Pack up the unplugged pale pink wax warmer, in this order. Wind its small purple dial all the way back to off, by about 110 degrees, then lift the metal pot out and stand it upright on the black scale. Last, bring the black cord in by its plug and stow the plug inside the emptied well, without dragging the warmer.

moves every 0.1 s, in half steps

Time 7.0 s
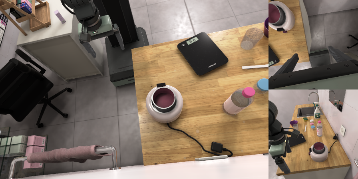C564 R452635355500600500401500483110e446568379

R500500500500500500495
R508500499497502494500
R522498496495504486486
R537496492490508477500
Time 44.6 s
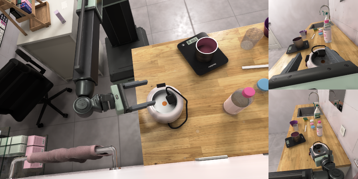C564 R492658317591529528529500404085e428638323

hold
hold
hold
hold
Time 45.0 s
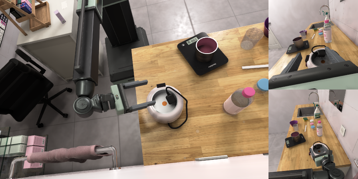C564 R492658317591529528529500404085e429638322

hold
hold
hold
hold
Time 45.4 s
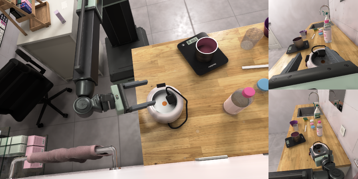C564 R492658317591529528529500404085e429638322

done
